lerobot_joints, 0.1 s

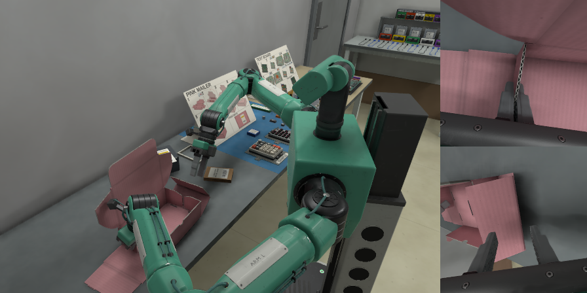R joints 102 50 -100 128 -89 50 -82, 476 -73 106, 18 54 -82, -26 -78 -57, 48. L joints 89 55 -92 112 75 -69 36, 609 237 36, 35 -15 -93, -39 -92 0, 2. Torso joints 474. Base. Camera 215 869 812, 15 -84 -52, -98 -18 0
{"right_j1.pos": 102.5, "right_j2.pos": 49.7, "right_j3.pos": -100.0, "right_j4.pos": 128.3, "right_j5.pos": -88.6, "right_j6.pos": 49.9, "right_j7.pos": -81.8, "right_grip.pos": 43, "left_j1.pos": 88.6, "left_j2.pos": 55.0, "left_j3.pos": -91.9, "left_j4.pos": 111.7, "left_j5.pos": 75.2, "left_j6.pos": -69.1, "left_j7.pos": 36.2, "left_grip.pos": 2, "t1.pos": 473.9, "forward.pos": 0.0, "left.pos": 0.0, "turn_left.pos": 0.0}

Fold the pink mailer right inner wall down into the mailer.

{"right_j1.pos": 96.0, "right_j2.pos": 50.5, "right_j3.pos": -102.0, "right_j4.pos": 128.8, "right_j5.pos": -99.3, "right_j6.pos": 38.8, "right_j7.pos": -79.4, "right_grip.pos": 43, "left_j1.pos": 87.9, "left_j2.pos": 54.5, "left_j3.pos": -92.4, "left_j4.pos": 111.0, "left_j5.pos": 74.7, "left_j6.pos": -68.8, "left_j7.pos": 36.3, "left_grip.pos": 0, "t1.pos": 477.7, "forward.pos": 0.1, "left.pos": 0.1, "turn_left.pos": 0.0}
